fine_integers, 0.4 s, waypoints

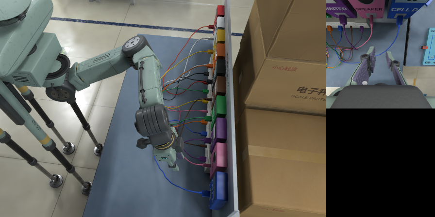R 719 -274 251, 26 0 -96, 1 -100 0, 28. Base. Camera 718 -568 975, -7 56 -82, 99 13 0
71935,-27429,25140,31130,108,4179,2804,0,0,0

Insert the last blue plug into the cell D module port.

66799,-19462,27200,31192,112,4094,2804,14,34,1
